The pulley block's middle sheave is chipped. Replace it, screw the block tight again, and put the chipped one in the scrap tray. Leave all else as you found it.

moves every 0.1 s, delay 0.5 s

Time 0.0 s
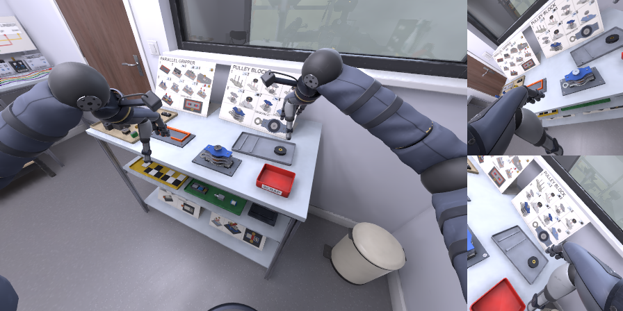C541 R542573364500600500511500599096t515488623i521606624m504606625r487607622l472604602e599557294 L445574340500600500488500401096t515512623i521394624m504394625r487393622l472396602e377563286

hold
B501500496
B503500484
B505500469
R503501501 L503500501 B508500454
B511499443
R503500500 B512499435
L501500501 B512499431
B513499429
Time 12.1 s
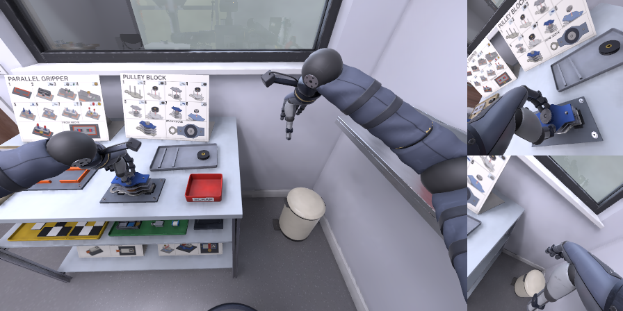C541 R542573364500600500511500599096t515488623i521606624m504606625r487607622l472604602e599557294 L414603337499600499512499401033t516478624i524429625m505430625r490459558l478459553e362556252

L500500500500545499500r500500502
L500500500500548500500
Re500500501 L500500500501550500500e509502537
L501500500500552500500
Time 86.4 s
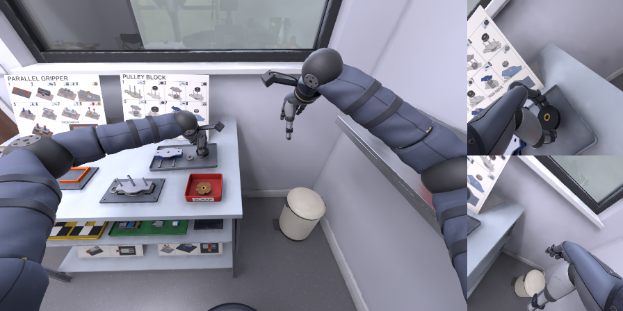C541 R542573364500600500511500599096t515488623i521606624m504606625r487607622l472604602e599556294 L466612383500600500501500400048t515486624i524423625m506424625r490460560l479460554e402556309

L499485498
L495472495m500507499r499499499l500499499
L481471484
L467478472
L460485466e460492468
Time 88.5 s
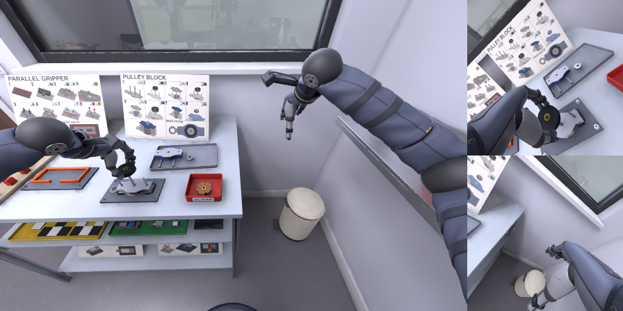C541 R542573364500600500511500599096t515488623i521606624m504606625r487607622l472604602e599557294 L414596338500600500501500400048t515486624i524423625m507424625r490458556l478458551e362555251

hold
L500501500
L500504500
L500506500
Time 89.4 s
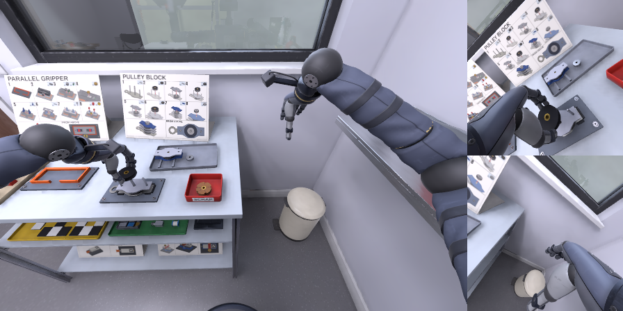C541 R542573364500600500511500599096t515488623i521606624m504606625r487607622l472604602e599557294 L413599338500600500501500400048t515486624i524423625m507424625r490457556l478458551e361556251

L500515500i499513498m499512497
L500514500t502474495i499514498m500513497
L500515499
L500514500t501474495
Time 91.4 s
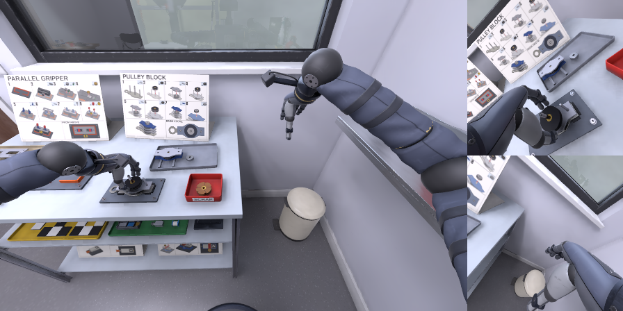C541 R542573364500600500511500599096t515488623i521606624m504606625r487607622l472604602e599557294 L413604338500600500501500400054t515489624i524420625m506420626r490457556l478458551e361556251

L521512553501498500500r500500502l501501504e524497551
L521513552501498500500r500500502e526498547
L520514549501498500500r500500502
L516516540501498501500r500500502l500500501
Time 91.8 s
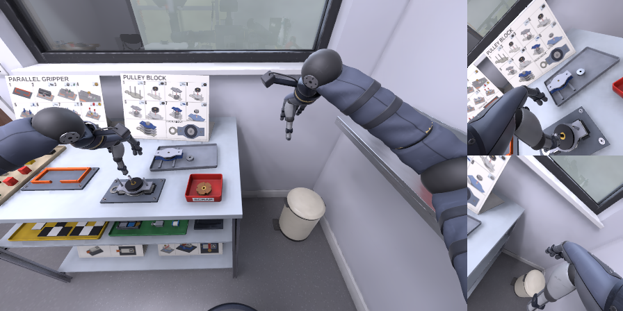C541 R542573364500600500511500599096t515488623i521606624m504606625r487607622l472604602e599557294 L418594351500600500503500400076t515499624i524408626m506408626r490459562l478460555e365553266

L511518529r500501501
L505513515
hold
hold
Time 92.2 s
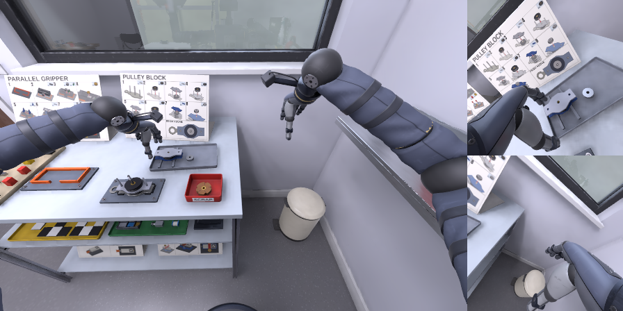C541 R542573364500600500511500599096t515488623i521606624m504606625r487607622l472604602e599557294 L428599373500600499505499400077t515499624i524408626m506408626r490459565l479461559e377552287

hold
L500512500500501500500t500496500i500503500m500504500
L500523500500502500500t500495500i500504500
L499523500t500495500i500504500m500504500
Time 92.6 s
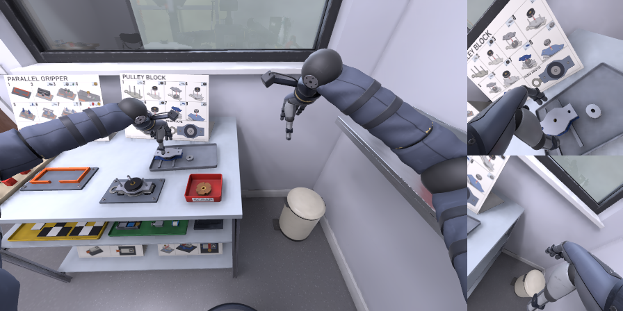C541 R542573364500600500511500599096t515488623i521606624m504606625r487607622l472604602e599557294 L431604381500600500506500400077t515499624i524408626m506408626r490460566l479461560e382554293

L499516500t500495500i500504500m500505500
L500510499t500495500i500504500m500505500
L501505499t500495500i500504500m500505499
L500502500t500495500i500505500m500505499
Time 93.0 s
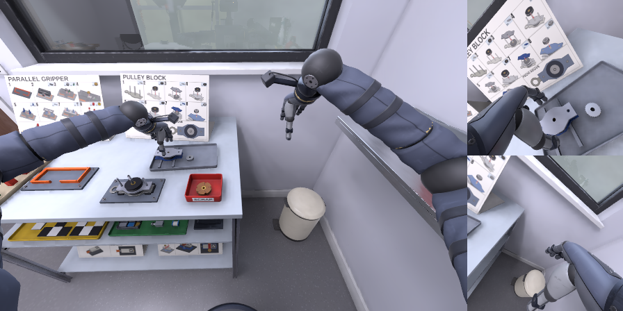C541 R542573364500600500511500599096t515488623i521606624m504606625r487607622l472604602e599557294 L431609381500600500505500400072t515497624i524410626m506410626r490460566l479461560e382556293

Lt500496500i500505500m500505500
Lt500496500i500505500m500505500
Lt500501500i500505500m500499500
Lt500494500i500502500m500502500l500500499
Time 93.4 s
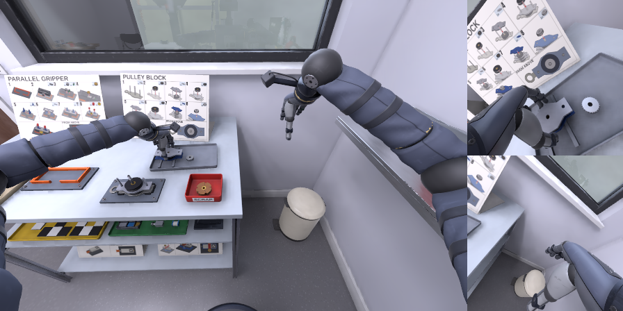C541 R542573364500600500511500599096t515488623i521606624m504606625r487607622l472604602e599557294 L431614381500600500505500400061t515491624i524415626m506416626r490460566l479461560e382558293

Lt501487499i499504500m500505499r500500497l501500497
L500497500t501480498i499506499m500509498
L500494500i499507499m500508498r500500497
L500490500t501482498i499510499m500510498r500500497l501500497
L500487499
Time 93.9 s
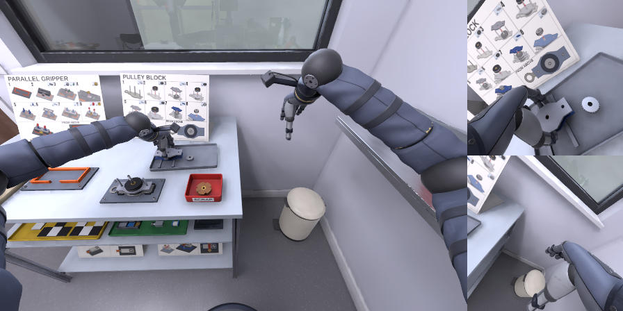C541 R542573364500600500511500599096t515488623i521606624m504606625r487607622l472604602e599557294 L430614381500600500505500400056t515490624i524419626m506418625r490460566l479461560e382558293

Re501500500 L501485499r500500497e499492499
L501485500r500500497l500500498e500493500
L500491500e501495501
L500497500
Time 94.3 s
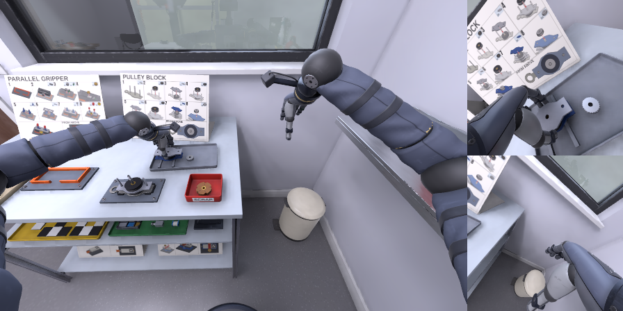C541 R542573364500600500511500599096t515488623i521606624m504606625r487607622l472604602e599557294 L430613381500600500505500400053t515487624i524419625m506419625r490460563l479461557e382557292

Lt501481497r500499498l500499498
hold
L500498499
L497488492
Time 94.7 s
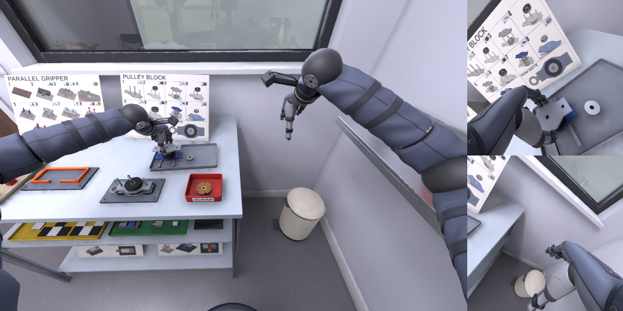C541 R542573364500600500511500599096t515488623i521606624m504606625r487607622l472604602e599556294 L431607381500600500505500400053t515488625i524420625m506420625r490460559l479461554e381554292

L494479483500501500500r499499499l500499500
L488479469
L483485457500501500500
L481489452i500509499r500498499l500499499
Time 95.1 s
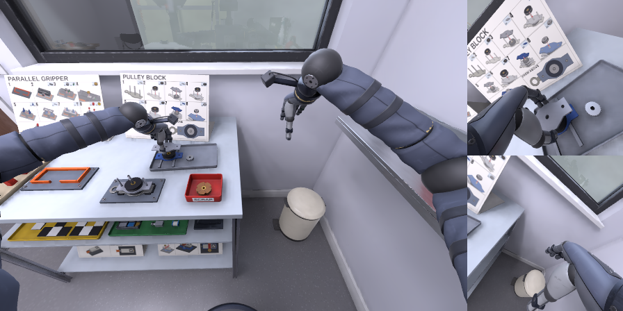C541 R542573364500600500511500599096t515488623i521606624m504606625r487607622l472604602e599557294 L430606381500600500505500400053t515487624i524420626m506420625r490459557l479460552e381554292

L481490451500502499500
L481491451
L481493452499501500500
L483500457
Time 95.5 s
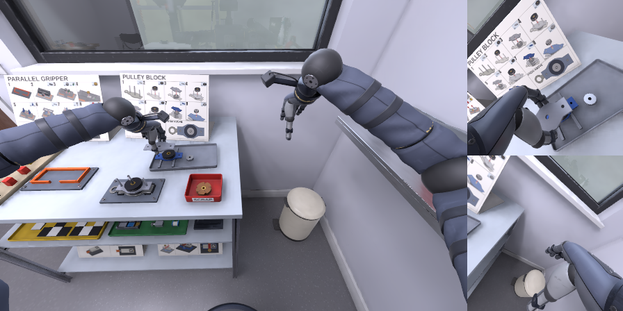C541 R542573364500600500511500599096t515488623i521606624m504606625r487607622l472604602e599557294 L426599368500600500503500400053t515487624i524419626m506420625r490459556l478459551e373553282

L487508465499501500500
L492513480
L497513493499501500500
L500508499
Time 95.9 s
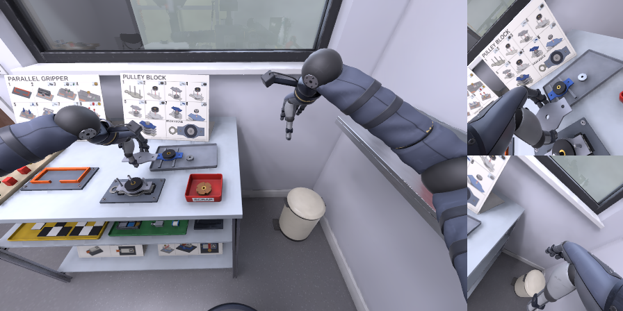C541 R542573364500600500511500599096t515488623i521606624m504606625r487607622l472604602e599557294 L417595347500600501501501400053t515487624i524420625m507420625r490457556l478458551e364554262

hold
L500500500
hold
hold
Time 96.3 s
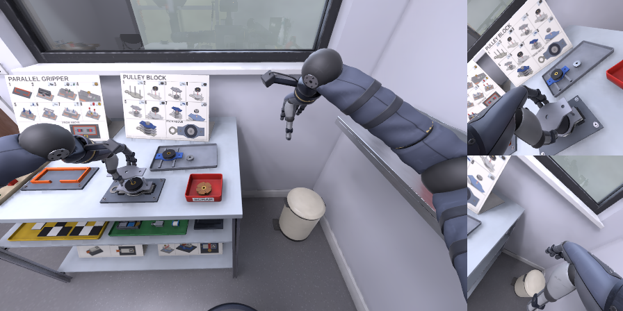C541 R542573364500600500511500599096t515488623i521606624m504606625r487607622l472604602e599557294 L413599338500600500500500400053t515487624i524420625m507420625r490457556l478458550e361556251

hold
hold
L500501500500499500500
L500503500
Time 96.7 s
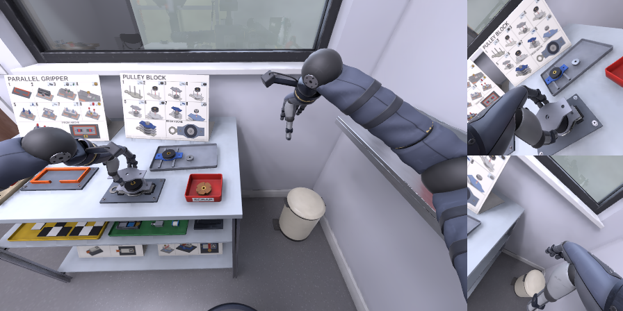C541 R542573364500600500511500599096t515488623i521606624m504606625r487607622l472604602e599557294 L413600338500600500500500400053t515487624i524420625m507420625r490457556l478458550e361556251

L500504500
L500503500
hold
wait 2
L500502500
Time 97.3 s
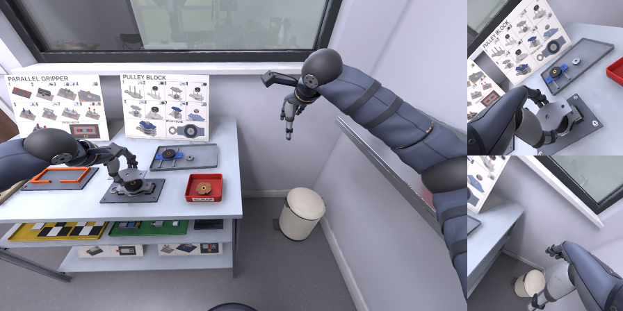C541 R542573364500600500511500599096t515488623i521606624m504606625r487607622l472604602e599557294 L413601338500600500501500400053t515487624i524420625m507420625r490457556l478458550e361556251

L500505500
L500507500
L500506500
L500503499
hold
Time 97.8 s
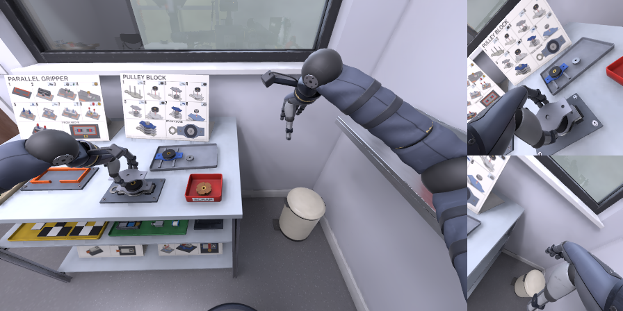C541 R542573364500600500511500599096t515488623i521606624m504606625r487607622l472604602e599557294 L413602338500600500501500400053t515487624i524420625m507420625r490457556l478458550e361556251

L501500500
hold
L500501500
L500507500
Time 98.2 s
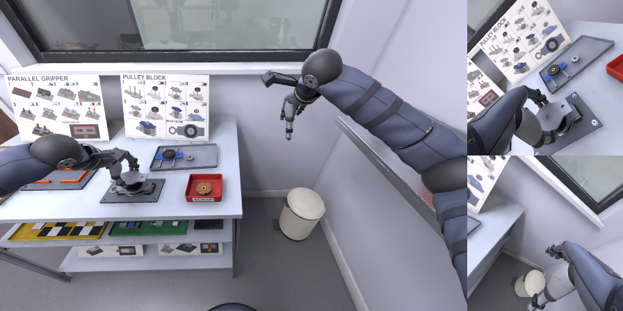C541 R542573364500600500511500599096t515488623i521606624m504606625r487607622l472604602e599557294 L413605338500600500501500400053t515487624i524420625m507420625r490457556l478458550e361556251

L500513500
L500514500
L500511499
hold
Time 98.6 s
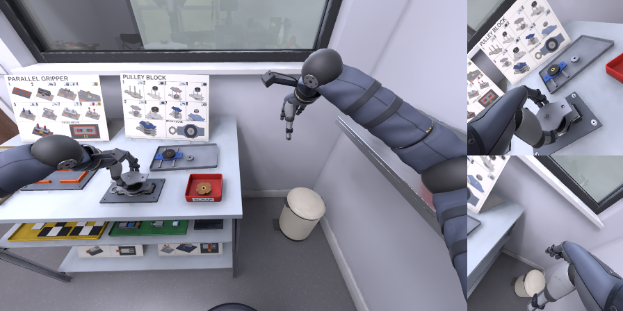C541 R542573364500600500511500599096t515488623i521606624m504606625r487607622l472604602e599557294 L413605338500600500501500400053t515487624i524420625m507420625r490457556l478458550e361556251

L500501500
L500500500
hold
Lt501486498i499507499m499507499
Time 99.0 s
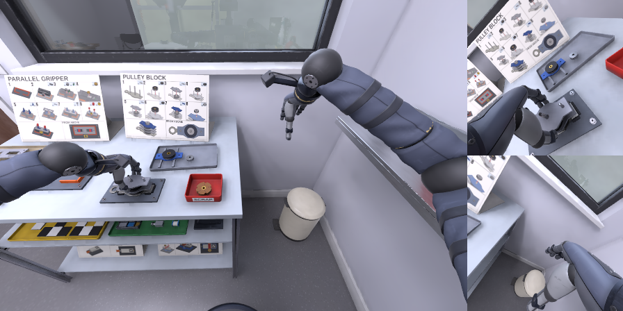C541 R542573364500600500511500599096t515488623i521606624m504606625r487607622l472604602e599557294 L413610338500600500501500400053t515487624i524420625m507420625r490457556l478458550e361556251

Lt500495500i500502500m500502500
L500500500500499500500t500501500i500499500m500499500
L500499500t500502500i500498500m500498500
L500495500500501500500t500503500i500497500m500497500
L500482500t500504500i500496500m500496500
L501468501t500509500i500491500m500491500r500502504l500502504
L504460508t500507500r500501504l500501503
L508461519500499500500r500502507l501502506
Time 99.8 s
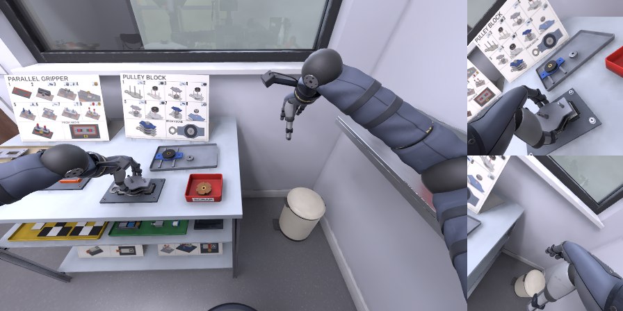C541 R542573364500600500511500599096t515488623i521606624m504606625r487607622l472604602e599557294 L413611338500600500502500400056t515489624i524418626m507418625r490457556l478458550e361556251

L514479535r500500504l501501503e511493539
L519500547500499500500r500500504l500500502e516492549
L521511552500499500500r500500502l500500502e521493552
L520513552r500500502
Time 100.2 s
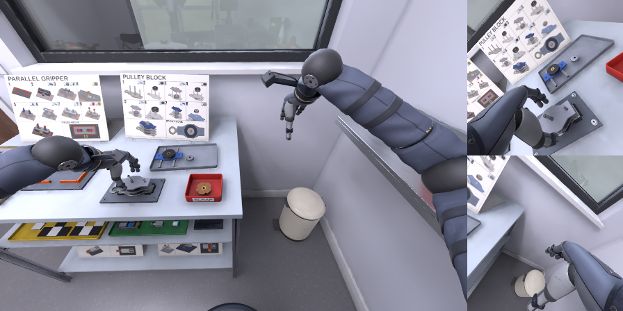C541 R542573364500600500511500599096t515488623i521606624m504606625r487607622l472604602e599557294 L413601338500600500501500400069t515495624i524412626m506412625r490458558l478459552e362556253

L520512552501499500500r500500502
L519514549501498500500r500500502l501500502
L515519538r500501501
L510522525r500501501
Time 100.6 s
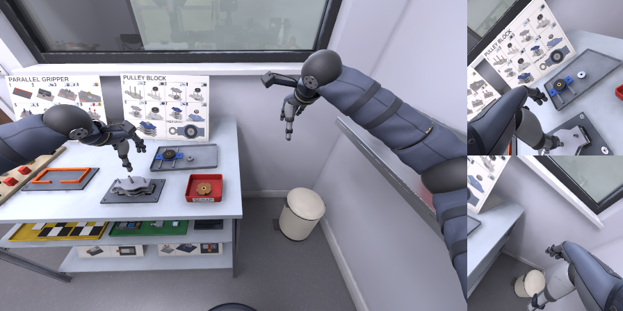C541 R542574364500600500511500599096t515488623i521606624m504606625r487607622l472604602e599557294 L420595354500600500502500400075t515498624i524409625m506409625r490459563l478460556e368553272

L505515512
hold
hold
hold
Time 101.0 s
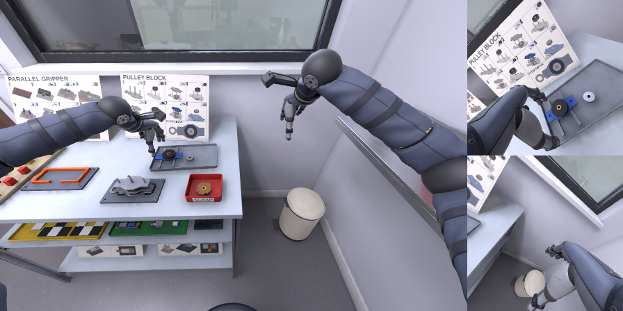C541 R542573364500600500511500599096t515488623i521606624m504606625r487607622l472604602e599557294 L429600376501600499504499400075t515498624i524409625m506408625r490459566l479461559e379554290

L499512500t500496500i499504500m500504500e501500500
L499523500t500495500i499505500m500505500
L499523500t500495500m500505500
L499518500t500495500i500505500m500505500
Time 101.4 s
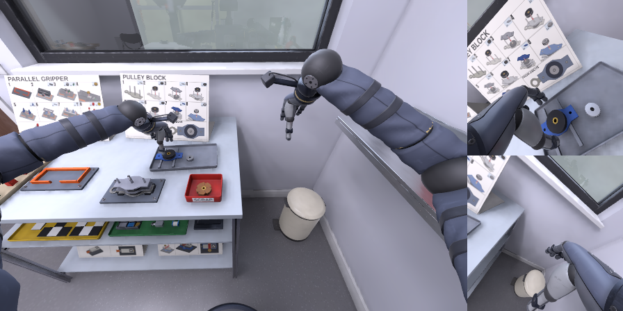C541 R542573364500600500511500599096t515488623i521606624m504606625r487607622l472604602e599557294 L431605381500600500504500400075t515498624i524409625m506408625r490460566l479461559e381555292

L500511500t500496500i500505500m500505500
L501505500t500496500i500505500m500505500
Lt500496500i500505500m500505500
Lt500496500i500505500m500505500
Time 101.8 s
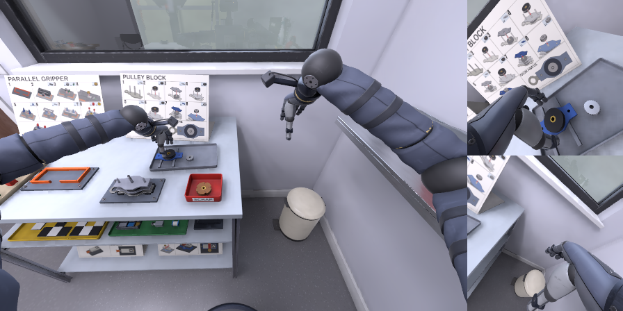C541 R542573364500600500511500599096t515488623i521606624m504606625r487607622l472604602e599557294 L430611381500600500504500400068t515495624i523412625m506412625r490460566l479460559e381556292

Lt500496500i500505500m500505500
Lt500496500i500505500m500505500
Lt500501500i500501500m500505500
Lt500497500i500501500m500501500
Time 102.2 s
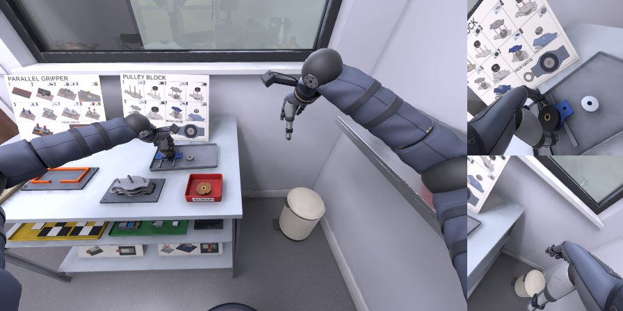C541 R542573364500600500511500599096t515488623i521606624m504606625r487607622l472604602e599557294 L430616381500600500504500400057t515490624i523418625m506418625r490460566l479460559e382558293

Lt501490499i500503499m500503499r500500498l500500498
Lt501484498i500506499m500505498r500500497
L500498500t501485498i500507499m500506498l501500497
L500494500t501485498i499509499m500508498r500500497
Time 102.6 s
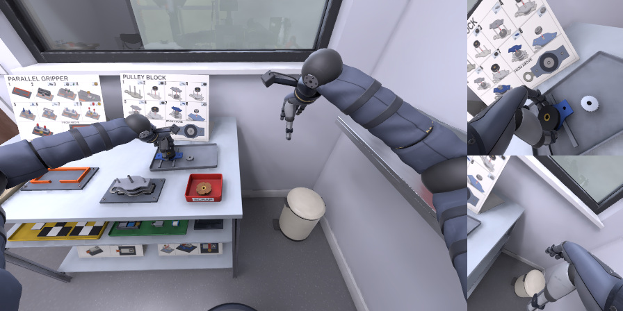C541 R542573364500600500511500599096t515488623i521606624m504606625r487607622l472604602e599557294 L430616381500600500504500400050t515489624i523423626m506424626r490460566l479460559e382558293

L500489500r500500497l501500498
L500486499l500500498
L500485499r500500497l500500498
L500485500
L500491500t500485498r500499497l500499498
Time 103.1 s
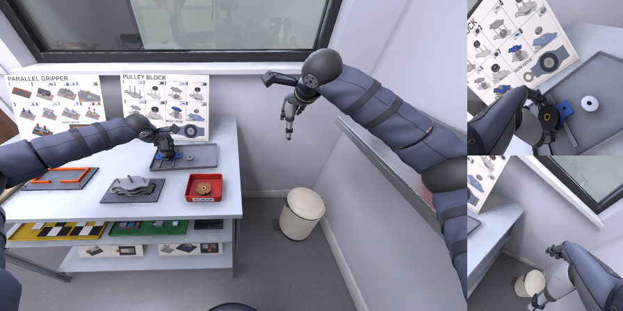C541 R542573364500600500511500599096t515488623i521606624m504606625r487607622l472604602e599557294 L430615381500600500504500400048t515486624i524423625m506423625r490460563l479460557e382557292

L500497500
hold
Lr500499498l500499498
L500497499
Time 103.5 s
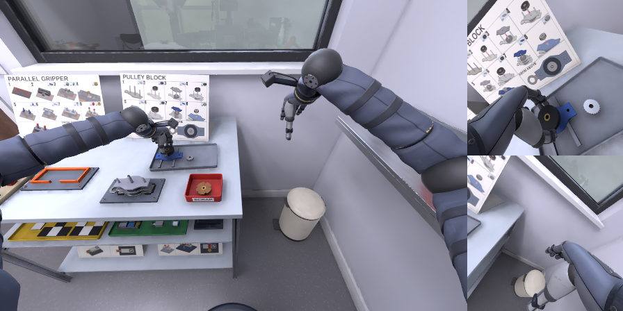C541 R542573364500600500511500599096t515488623i521606624m504606625r487607622l472604602e599557294 L430608381501600500504500400047t515486624i524423625m507424625r490460560l479460554e381556292

L498487494
L494476486t501485498r499499499
L489476471
L484481458500501500500e477493467
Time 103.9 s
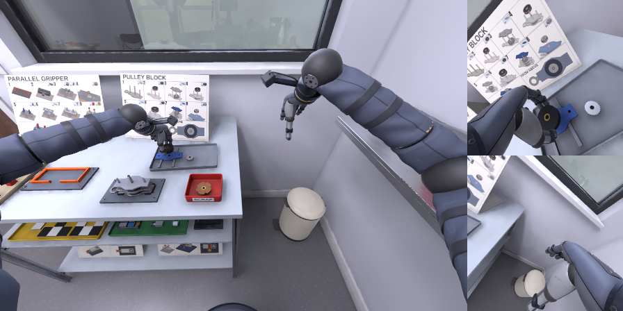C541 R542573364500600500511500599096t515488623i521606624m504606625r487607622l472604602e599557294 L430608381500600500504500400047t515486624i524424625m507424625r490459558l479459552e381555292

L481486452
L480488450499502500500
L481489450
L482491451499501500500
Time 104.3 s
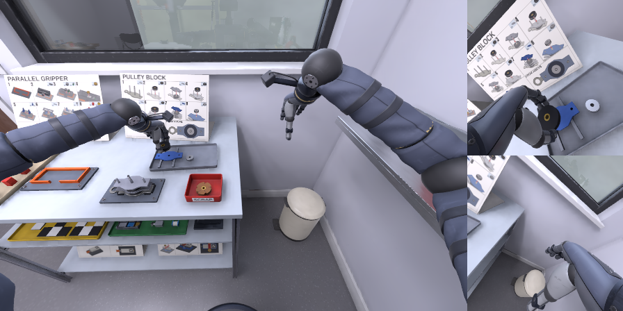C541 R542573364500600500511500599096t515488623i521606624m504606625r487607622l472604602e599557294 L428600374500600500504500400047t515486624i524424625m507424625r490458556l478459551e377553286

L484498456499501500500
L486506463499501500500
L491511479
L497513493
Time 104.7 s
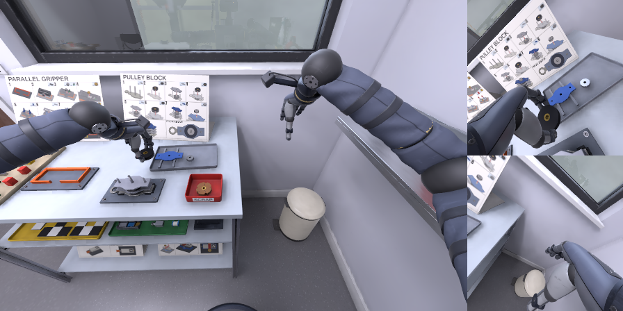C541 R542573364500600500511500599096t515488623i521606624m504606625r487607622l472604602e599557294 L419595353500600501502501400047t515486624i524424625m507424625r490458556l478459551e366553268

L500509500
hold
hold
hold
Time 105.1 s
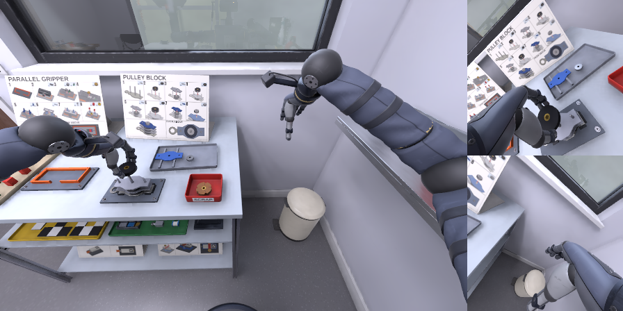C541 R542573364500600500511500599096t515488623i521606624m504606625r487607622l472604602e599557294 L413596338500600501501501400047t515486624i524424625m507424625r490458556l478459551e362555252

hold
L500500500
L500502500
L500504500
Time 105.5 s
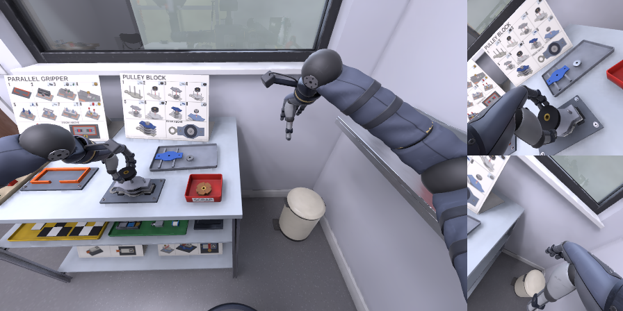C541 R542573364500600500511500599096t515488623i521606624m504606625r487607622l472604602e599557294 L413598338500600500501500400047t515486624i524424625m507424625r490458556l478459551e361556251

L500506499
hold
L500501500
hold
hold
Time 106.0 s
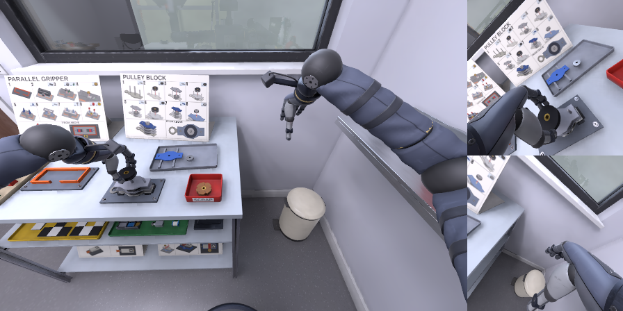C541 R542573364500600500511500599096t515488623i521606624m504606625r487607622l472604602e599557294 L413599338500600500501500400047t515486624i524424625m507424625r490458556l478459551e361556251

L500505500t502482498i499510499m499509498r500499500
L500511500t503475496i499513498m499512497
L500513499t503474495
L500512499t503473494i499514497m500513496
L501510499t502473494
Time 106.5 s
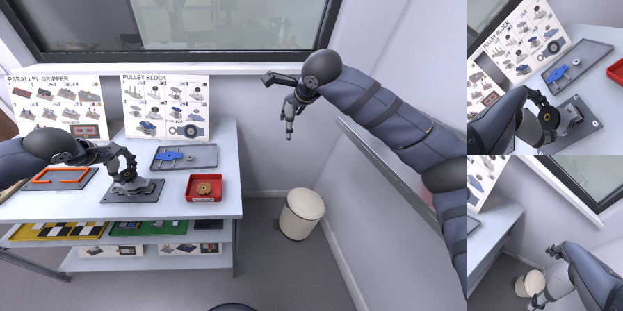C541 R542573364500600500511500599096t515488623i521606624m504606625r487607622l472604602e599557294 L413600338500600500501500400047t515486624i524424625m507424625r490458556l478459551e361556251

L501508500
L500505500
hold
hold
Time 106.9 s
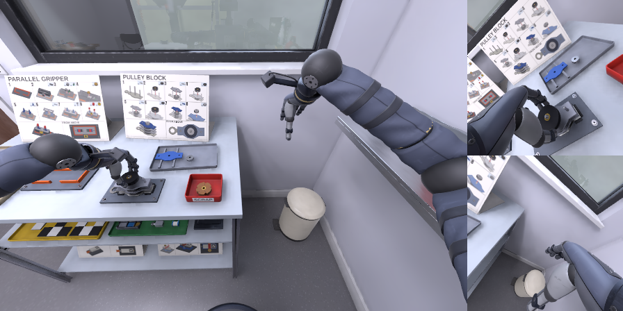C541 R542573364500600500511500599096t515488623i521606624m504606625r487607622l472604602e599557294 L413606338500600500501500400047t516485624i524424625m506424625r490457556l478459551e361556251

Lt501480497i499511499m500510498
L500500500500499500500t500493499i500504499m500503499
L500499500t500501500i500499500m500499500
L500496500500501500500t500502500i500498500m500498500
